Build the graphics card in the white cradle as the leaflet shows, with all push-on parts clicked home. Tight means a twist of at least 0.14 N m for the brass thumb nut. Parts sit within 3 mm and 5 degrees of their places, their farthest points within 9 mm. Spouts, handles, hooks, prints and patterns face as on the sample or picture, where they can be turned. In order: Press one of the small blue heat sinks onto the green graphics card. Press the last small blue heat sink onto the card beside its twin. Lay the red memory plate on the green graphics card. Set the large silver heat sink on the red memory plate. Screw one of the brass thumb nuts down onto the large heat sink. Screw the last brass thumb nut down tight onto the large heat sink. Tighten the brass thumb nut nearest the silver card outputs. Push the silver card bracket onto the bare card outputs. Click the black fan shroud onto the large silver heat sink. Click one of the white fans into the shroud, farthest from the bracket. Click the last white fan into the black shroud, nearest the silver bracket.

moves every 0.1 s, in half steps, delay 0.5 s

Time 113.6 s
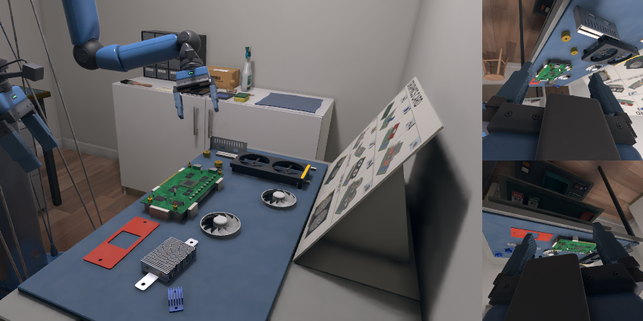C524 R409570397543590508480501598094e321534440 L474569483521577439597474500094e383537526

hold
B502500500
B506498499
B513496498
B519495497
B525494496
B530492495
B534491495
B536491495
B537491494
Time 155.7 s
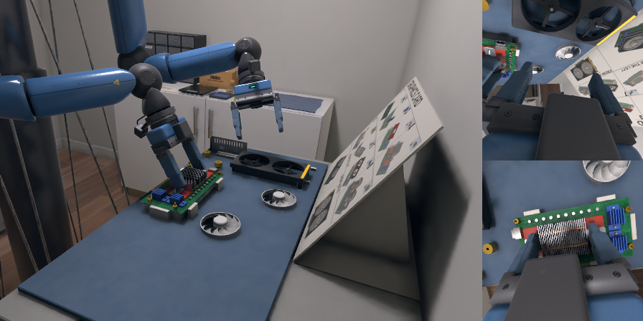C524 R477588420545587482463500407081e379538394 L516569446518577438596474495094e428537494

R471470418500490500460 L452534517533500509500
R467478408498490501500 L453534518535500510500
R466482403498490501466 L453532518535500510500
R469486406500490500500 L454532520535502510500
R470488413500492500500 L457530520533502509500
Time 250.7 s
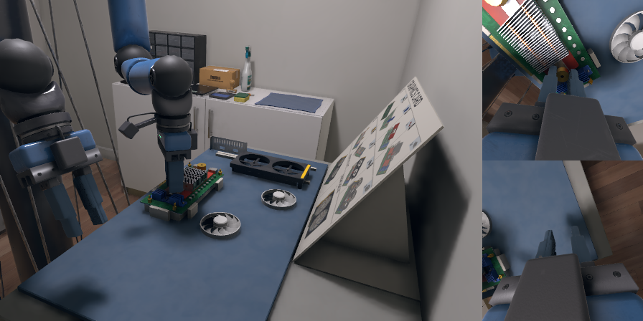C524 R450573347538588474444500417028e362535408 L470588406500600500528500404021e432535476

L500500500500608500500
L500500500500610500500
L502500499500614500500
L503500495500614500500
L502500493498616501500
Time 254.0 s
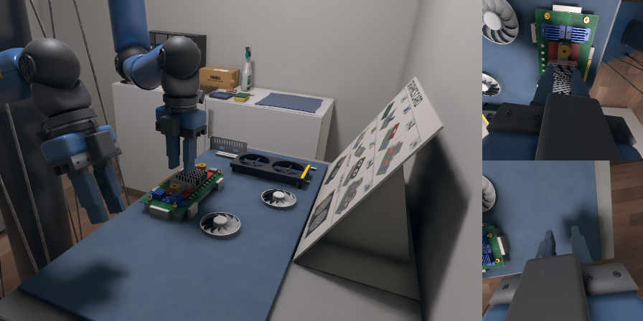C524 R454575359534591476467488406028e361535404 L473579415500600499410500544029e431536480

R518506550496466514500 L527496566502464499500
R518506550496466514500 L528498568502462499500
R518506550497466513500 L528496568500462500500
R517506548497466513500 L527496566500464500500
R515506550497466513500 L527496566502464499500
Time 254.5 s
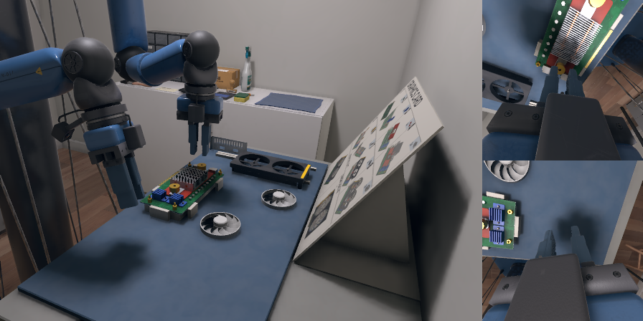C524 R459577373528594481501479402028e364536398 L481577433499600499400500509017e427537489

R518506550498466510500 L527496566503464500500
R518506550498464510500 L527498566501462502500
R518504550499464511500 L528498568500462500500
R518506550499466511500 L528496568502464499500
R517506548499466511500 L527496566502464499500
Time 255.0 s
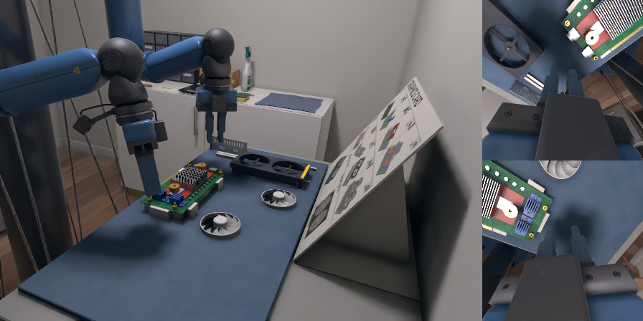C524 R464579387521597485535478409028e372537395 L488576452500600499403500474017e423538494

R517504548501464510500 L528496565502464499500
R517504551501464510500 L527496566502462499500
R517506551501466510500 L527496566500462500500
R518506550502466509500 L527496566501464502500
R517506548502464509500 L528496565503466500500
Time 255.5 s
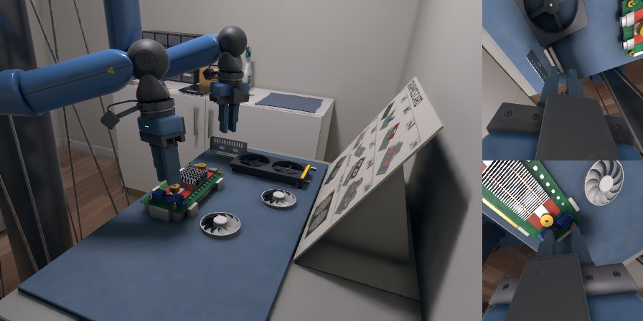C524 R469580401516598489565481427028e381538395 L496576471500600499419500442017e422538495

R517506548502464509500 L523498556502470499500
R517504548502464509500 L518498547500474500500
R517504548504464507500 L514496538500478500500
R517504548504466507500 L510496528502484499500
R516504544502470506500 L506498513
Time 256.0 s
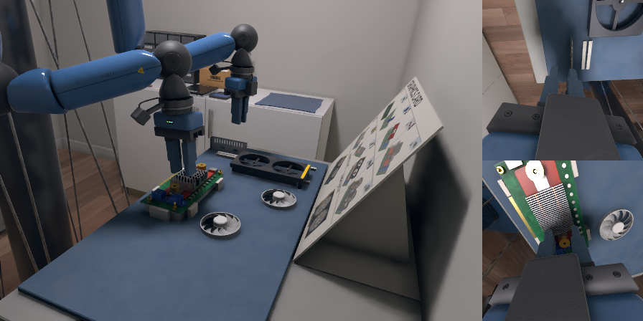C524 R474582414509599494588489453028e391537398 L504575489500600500444500417017e426538494

R514504538504472505500
R510504531504478505500 L500500500500500500500
R508502525503482503500
R503500513
hold
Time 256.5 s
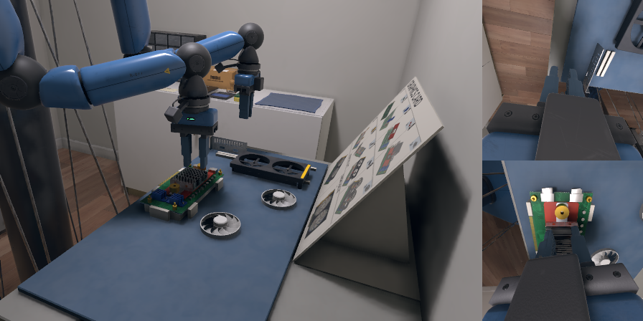C524 R479584428503600498599497485028e401535402 L508574500500600500463500407017e431537495

R500498500
hold
R500500500
R500508500
R500516500
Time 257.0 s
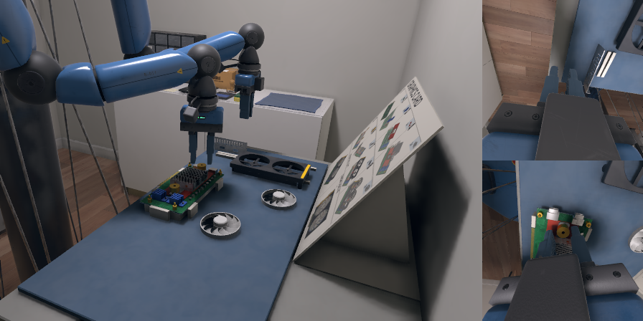C524 R481584434500600500600500501028e407533405 L508574500500600500463500407017e431537495

R500516500
R500512500
hold
hold
R500500500500500500482
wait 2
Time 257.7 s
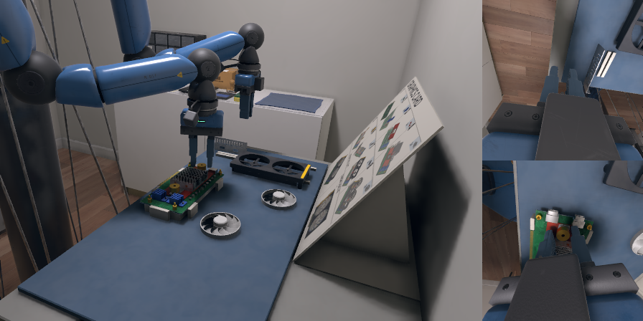C524 R481587434500600500600500501028e407533405 L508574500500600500463500407017e431537495

hold
hold
hold
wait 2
R500498500500542500504
R500500500500586500500
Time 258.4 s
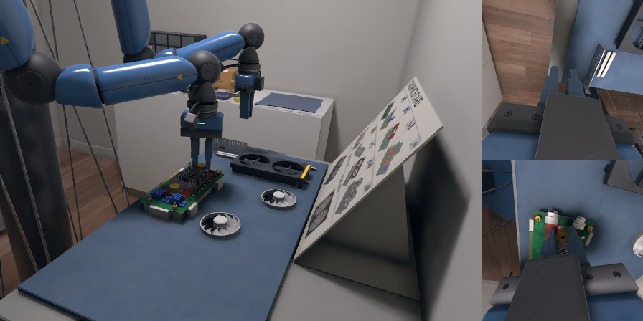C524 R481588434500600500600500501020e407533405 L508574500500600500463500407017e431537495

R500500500500600500500
R500500500500602500500
R500498500500602500500
R500498500500602500500
R500498500500604500500
R500498500500604500500
R497498500500606500500
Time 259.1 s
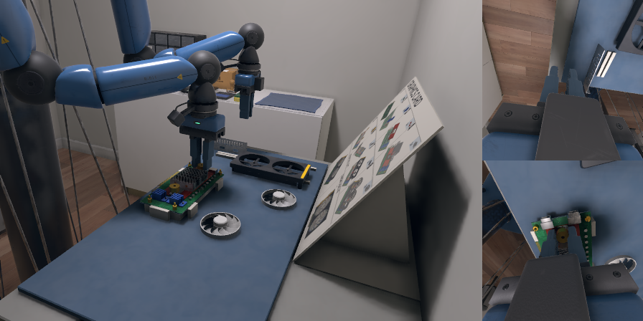C524 R481588434500600500588500452020e407533405 L508574500500600500463500407017e431537495

R497498500500608500500
R496500501500604500500
R496498501500606500500
R497498503501606502500
R497500500501608502504
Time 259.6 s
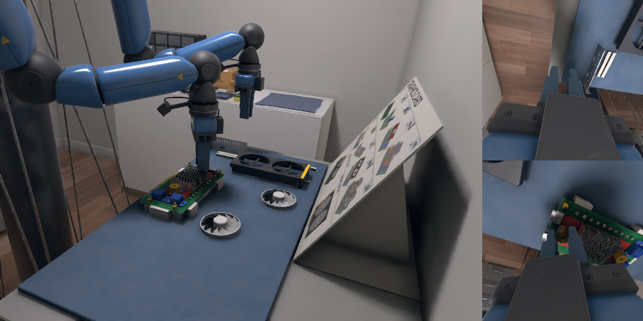C524 R481588434500600500512500401020e407533405 L508574500500600500463500407017e431537495

R495500504501612502500
R494500508501616502504
R496500508503620500500
R496500508503616500500
R499500508503576500500
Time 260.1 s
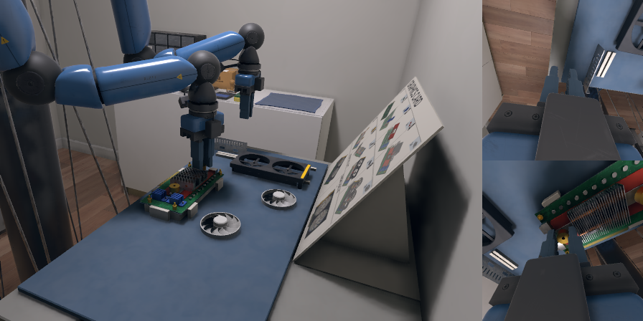C524 R482588434501600499426500433021e407533405 L508574500500600500463500407017e431537495

R501498507500530500504
R501498504 L500500500
hold
hold
hold
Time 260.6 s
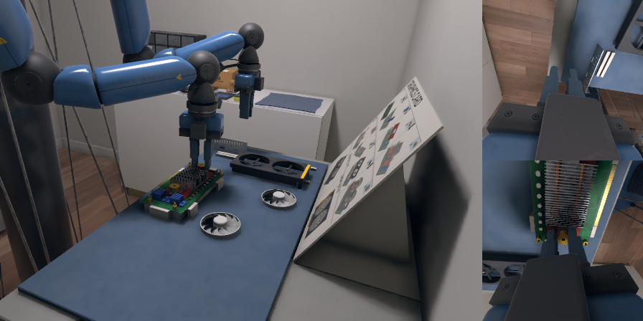C524 R481588434500600500402500522021e406533405 L508574500500600500463500407017e431537495

hold
R500500500500500500500
hold
hold
hold
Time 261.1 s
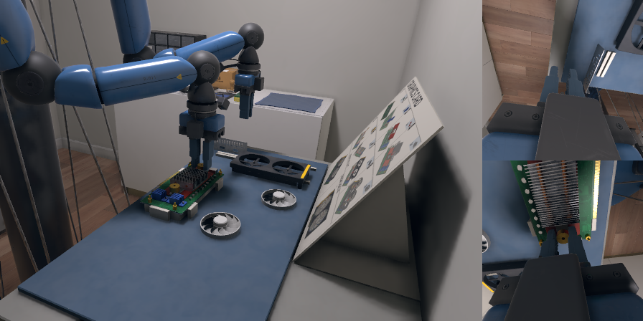C524 R481588434500600499406500534021e407533405 L508574500500600500463500407017e431537495

R501500502500500500510
R501500502500500500508
hold
hold
hold
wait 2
